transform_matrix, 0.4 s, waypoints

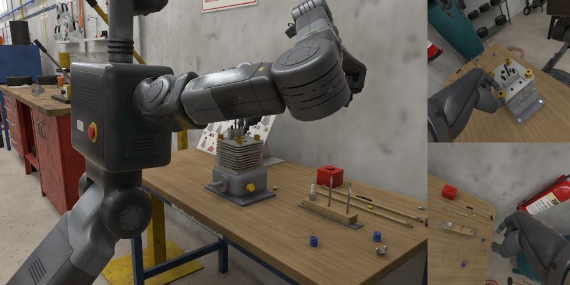R 413 -380 1113, 0 0 -100, 97 -25 0, 14, tips 14 27 124, 15 68 125, 7 43 74, -10 40 66, -22 39 59. L 469 33 969, -25 6 -97, 25 97 0, 6, tips 14 -33 124, 16 -63 125, 6 -45 63, -10 -43 56, -22 -42 51. Base. Camera -352 -892 1233, 58 78 -24, 80 -60 -1
right matrix: 0.254 0.967 -0.002 0.413 0.967 -0.254 -0.004 -0.380 -0.004 0.000 -1.000 1.113; gripper: 0.014; thumb: 0.014 0.027 0.124; index: 0.015 0.068 0.125; middle: 0.007 0.043 0.074; ring: -0.010 0.040 0.066; little: -0.022 0.039 0.059
left matrix: -0.934 0.253 -0.253 0.469 0.245 0.967 0.065 0.033 0.261 -0.002 -0.965 0.969; gripper: 0.006; thumb: 0.014 -0.033 0.124; index: 0.016 -0.063 0.125; middle: 0.006 -0.045 0.063; ring: -0.010 -0.043 0.056; little: -0.022 -0.042 0.051
base: 0.000 0.000 0.000

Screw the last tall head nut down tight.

right matrix: 0.257 0.966 0.001 0.412 0.966 -0.257 -0.008 -0.378 -0.008 0.003 -1.000 1.114; thumb: 0.014 0.026 0.125; index: 0.015 0.067 0.125; middle: 0.007 0.044 0.074; little: -0.021 0.039 0.057
left matrix: -0.815 -0.539 -0.216 0.468 -0.520 0.843 -0.140 0.036 0.257 -0.002 -0.966 0.969; gripper: 0.011; thumb: 0.015 -0.029 0.124; index: 0.016 -0.066 0.124; ring: -0.010 -0.044 0.056; little: -0.021 -0.041 0.051
